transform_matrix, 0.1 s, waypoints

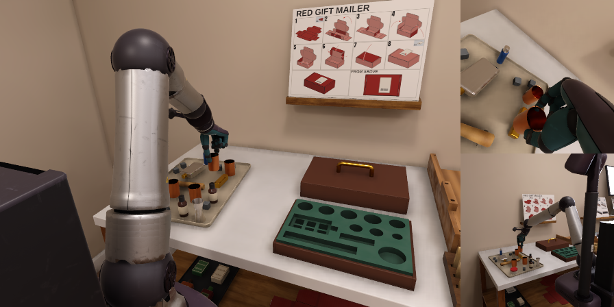R 614 166 119, 0 1 -100, 100 0 0, 19, tips 15 23 125, 15 71 125, 6 44 66, -9 40 58, -21 40 53. Base. Camera -203 -313 521, 82 42 -39, 42 -90 -7
matrix: 0.001 1.000 -0.002 0.614 1.000 -0.001 0.006 0.166 0.006 -0.002 -1.000 0.119; gripper: 0.019; thumb: 0.015 0.023 0.125; index: 0.015 0.071 0.125; middle: 0.006 0.044 0.066; ring: -0.009 0.040 0.058; little: -0.021 0.040 0.053
base: 0.000 0.000 0.000

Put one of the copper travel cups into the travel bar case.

matrix: 0.000 1.000 -0.001 0.597 1.000 0.000 -0.001 0.075 -0.001 -0.001 -1.000 0.135; gripper: 0.005; thumb: 0.016 0.034 0.123; index: 0.016 0.060 0.123; middle: 0.006 0.044 0.063; ring: -0.009 0.041 0.057; little: -0.021 0.041 0.051
